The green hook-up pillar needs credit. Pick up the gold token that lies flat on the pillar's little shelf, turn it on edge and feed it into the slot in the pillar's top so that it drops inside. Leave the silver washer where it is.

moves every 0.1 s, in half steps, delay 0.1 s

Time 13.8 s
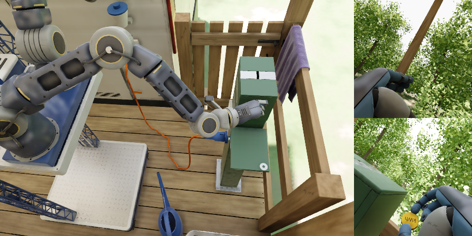C558 R550668359556575536578438507013t514521591i515555591m505538554r491536549e448600367 L447610466568494427436543436081t513510603i518411604m503411605r489410602e377553459

R500448518468496481500
R501452520467496483500
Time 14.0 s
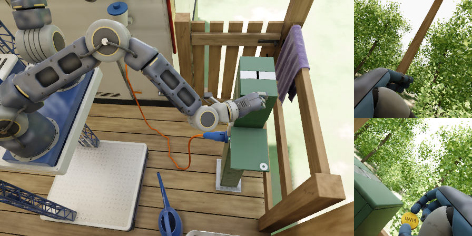C558 R551662361561574529573433516013t514521591i515555591m505538554r491536549e446598370 L447610466568494427436543436081t513510603i518411604m503411605r489410602e377553459

R501456524465494484500
R501460529466494486500
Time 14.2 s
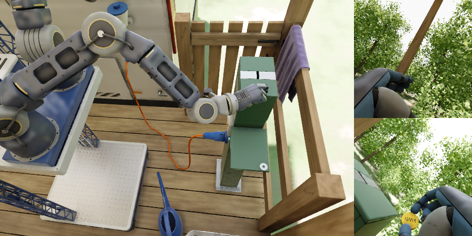C558 R551657362565573521568432525013t514521591i515555591m505538554r491536549e444596374 L447610466568494427436543436081t513510603i518411604m503411605r489410602e377553459

R501466533465494489500
R502472535464492491500
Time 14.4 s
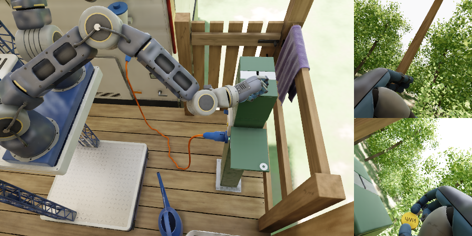C558 R551653365569571513564432536013t514521591i515555591m505538554r491536549e442595378 L447610466568494427436543436081t513510603i518411604m503411605r489410602e377553459

R503480537464490491500
R504488538465488493500
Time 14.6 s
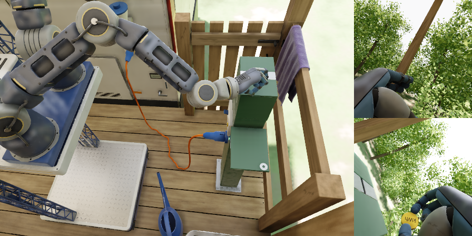C558 R552650369571570506560436547013t514521591i515555591m505538554r491536549e440595382 L447610466568494427436543436081t513510603i518411604m503411605r489410602e377553459

R503494537464488496500
R502496535464486496500r500500499
